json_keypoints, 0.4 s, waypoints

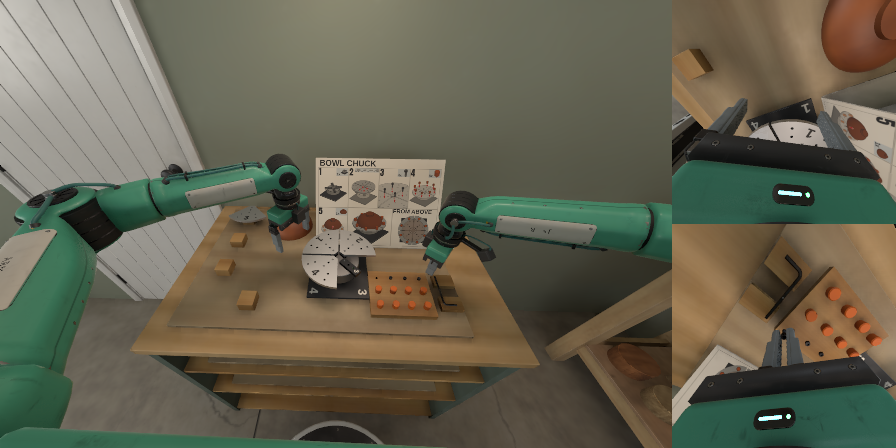R 539 -254 87, 1 0 -100, -78 63 0, 8. L 607 145 134, -1 0 -100, 85 -53 -1, 104. Base. Camera 140 2 603, 75 3 -66, 4 -100 0
{"right": {"points": [537.9, -254.7, 207.3, 549.6, -263.2, 87.3, 527.6, -245.5, 87.2]}, "left": {"points": [609.0, 145.0, 253.7, 660.1, 112.7, 132.9, 554.5, 178.3, 134.6]}, "base": [0.0, 0.0, 0.000]}

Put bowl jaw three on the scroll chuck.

{"right": {"points": [537.7, -254.5, 207.4, 546.2, -260.5, 87.5, 530.7, -247.9, 87.4]}, "left": {"points": [716.7, 269.0, 254.4, 777.2, 253.1, 133.8, 654.3, 286.2, 135.0]}, "base": [0.0, 0.1, 0.000]}
